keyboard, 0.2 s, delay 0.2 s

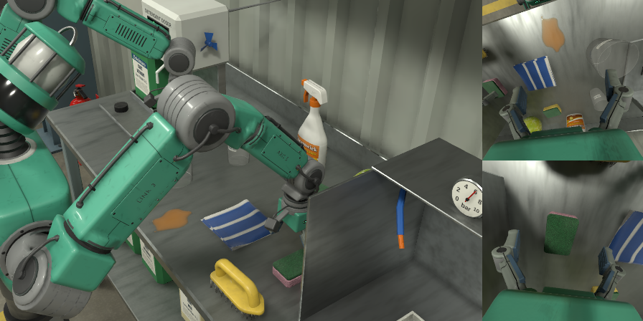R 115 868 957, -5 100 0, -54 -2 84, 116. L -143 722 1216, 0 100 0, -54 0 84, 116. Base. Camera 950, 0 55 84, 100 0 0

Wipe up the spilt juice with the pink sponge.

-
